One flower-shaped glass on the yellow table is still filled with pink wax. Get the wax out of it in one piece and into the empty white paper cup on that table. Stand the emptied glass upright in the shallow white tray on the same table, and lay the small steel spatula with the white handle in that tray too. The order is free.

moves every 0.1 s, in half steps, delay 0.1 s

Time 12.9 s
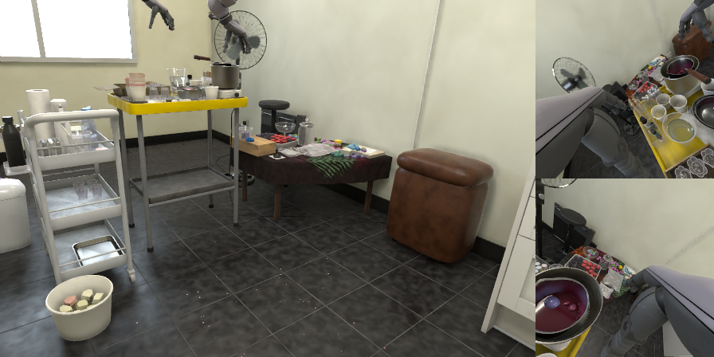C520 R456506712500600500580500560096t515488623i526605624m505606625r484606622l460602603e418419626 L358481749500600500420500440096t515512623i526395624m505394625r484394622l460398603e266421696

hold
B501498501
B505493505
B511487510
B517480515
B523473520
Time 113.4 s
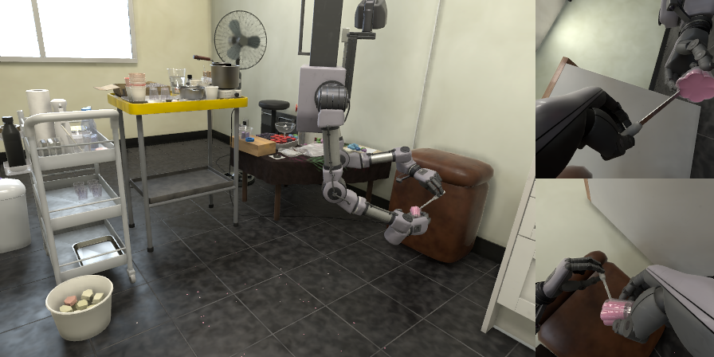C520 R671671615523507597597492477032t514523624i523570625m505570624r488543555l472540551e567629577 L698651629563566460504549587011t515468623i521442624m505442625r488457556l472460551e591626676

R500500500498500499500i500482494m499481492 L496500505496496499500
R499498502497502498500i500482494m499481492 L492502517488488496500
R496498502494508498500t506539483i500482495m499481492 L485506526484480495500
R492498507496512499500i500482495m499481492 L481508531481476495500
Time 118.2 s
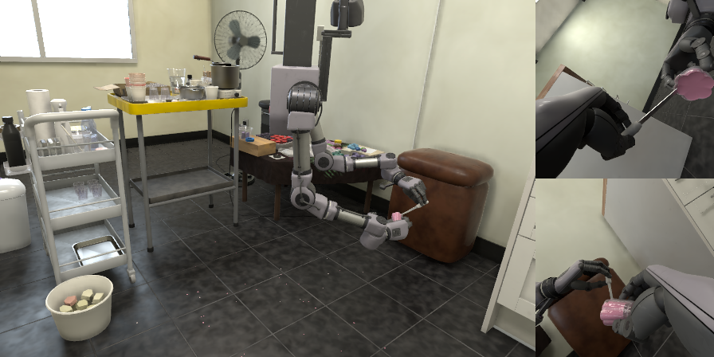C520 R640670594530519594594478474032t515524624i523570625m505570624r488543555l472540551e532629558 L670656610555570454499556583011t515468624i521442624m505443624r488457556l472460551e565626660

Ri500482495m499481493 Lt506464483m500515492 B448455499
Ri500482494m499481492 B450456499
Ri500482494m499481492 B455460500
Ri500482494m499481492 B460465500
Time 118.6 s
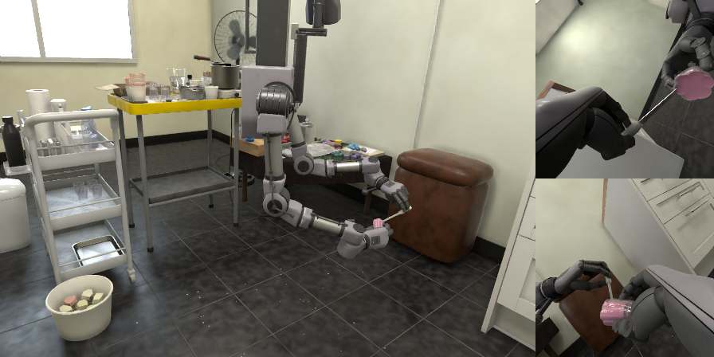C520 R614670577530519594594478474032t515524624i523570625m505570625r488543555l472540551e507629542 L644656593555570453499556583011t515468624i521442624m505443624r488457556l472460551e541626644

Rt507539483i500482495m499481492 B465470500
Ri500482495m499481492 B472476500
Ri500482495m499481492 B480482500
Ri500482495m499481493 B489490500
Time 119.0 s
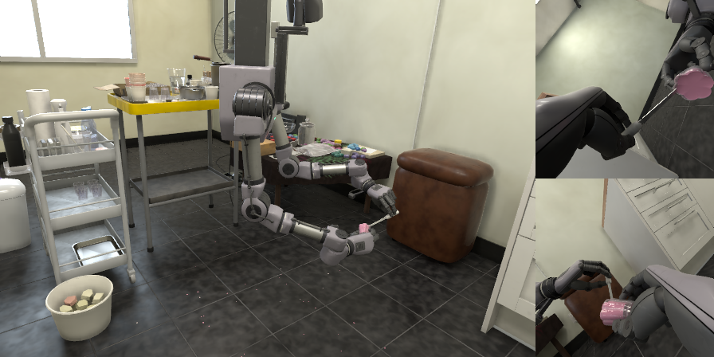C520 R597670565530519594594478474032t515523624i523570625m505570624r488543555l472540551e489629529 L626656581555570453499556583011t515468624i521442624m505443624r488457556l472460551e523626631

Ri500482495m499481493
Ri500482495m499481493
Ri500482495m499481493
Ri500482494m499481492
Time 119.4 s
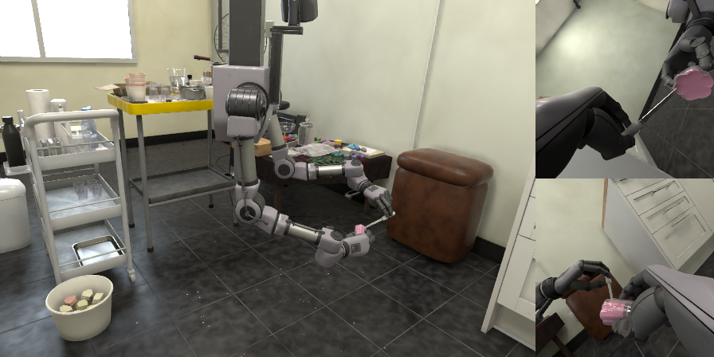C520 R595670564530519594594478474032t516524624i523570625m505570625r488543555l472540551e488629529 L625656580555569454499556583011t515468624i521442624m505443624r488457556l472460551e522626630

Ri500481494m499481492
Rt505539483i500481495m499481492
Ri500482495m499481492
Ri500482495m499481492
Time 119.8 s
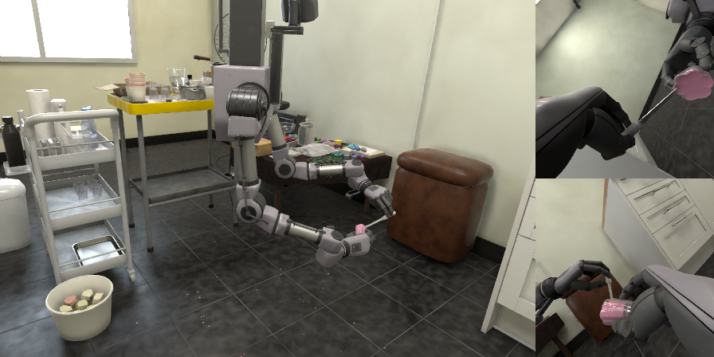C520 R595670564530519594594478474032t515523624i523570625m505570624r488543555l472540551e488629529 L625656580555570453499556583011t515468624i521442624m505443624r488457556l472460551e522626631

Ri500482495m499481493
Ri500482495m499481493
R498500499i500482495m499481493 L498500499
R497500500500502500500i500482495m499481492 L492494504497494490500
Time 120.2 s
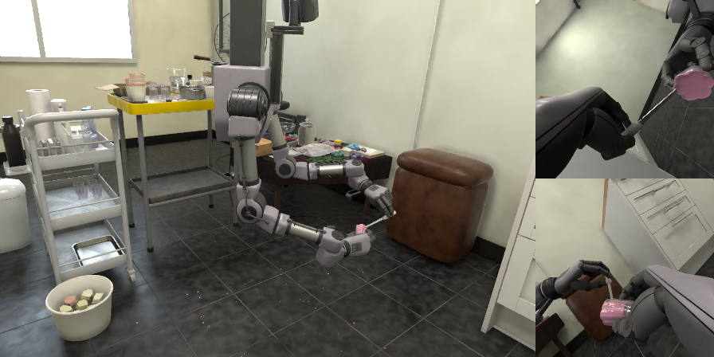C520 R596670564530519594594478474032t515524624i523570625m505570625r488543555l472540551e488629529 L626656580555569454499556583011t515468624i521442624m505443624r488457556l472460551e522626631

R499500502502506501500i500482494m499481492 L484486510494488478500
R496500505503508502500i500481495m499481492 L478484518489484471500
R492502507503510502500i500481495m499481492 L473490522485484470500
R493502505503512502500i500481495m499481492 L474496523481484472500
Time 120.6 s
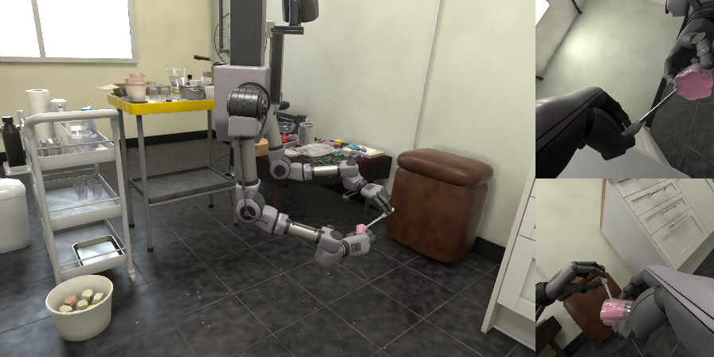C520 R596670564533518593593479471032t515524624i523570625m505570625r488543555l472540551e486630530 L624653582566560455500560580011t515468624i521442624m505443624r488457556l472460551e514628632

R496500505503512502500i500481494m499481492 L477498523477484474500
R498498503505510504500i500481494m499481492 L478502521474482477500
R498500503505510504500i500481494m499481492 L478508521473482479500
R496502505503512502500i500481495m499481492 L476512517474482482500
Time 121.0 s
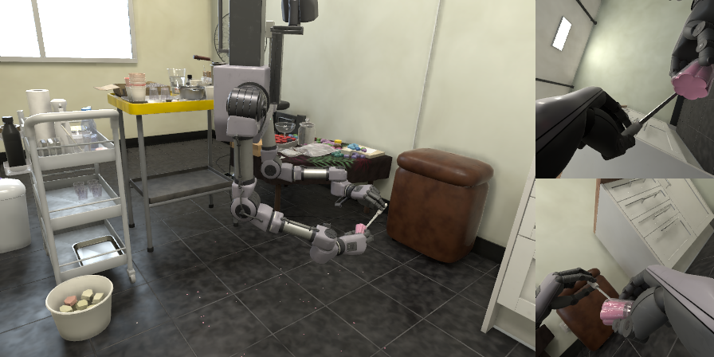C520 R595670565540516590591482463032t515524624i523570625m505571625r488543555l472540551e483629533 L619652587580541456503571571011t515468624i521442624m505443624r488457556l472460551e505629640

R496500505503512502500i500481495m499481492 L478516516474484487500
R498500503503508502500i500481495m499481492 L481512508479486491500
R499500502502506501500i500481494m499480492 L486510502485488496500
Ri500481494m499480492 L491508493
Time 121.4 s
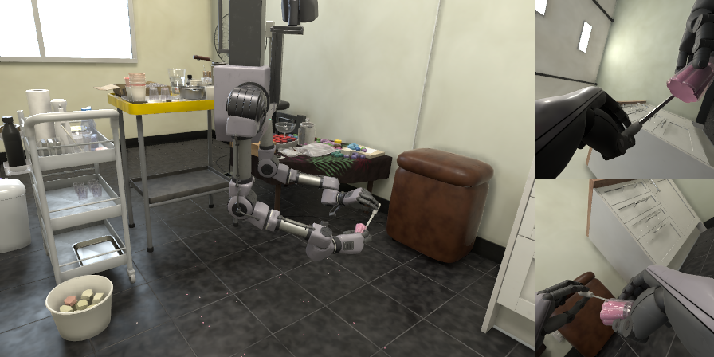C520 R594670566546515587588485456032t515524624i523570625m505571625r488543555l472540551e480629535 L614654590588525460503581558011t515468624i521442624m505443624r488457556l472460551e502629643

Ri500481494m499480492 L494506488
Ri500481495m499481492 L497502488503502500500
R500500500500498500500i500481495m499481492 L499500489506504499500
R501500498498496499500i500481495m499481492 L503496490508508499500
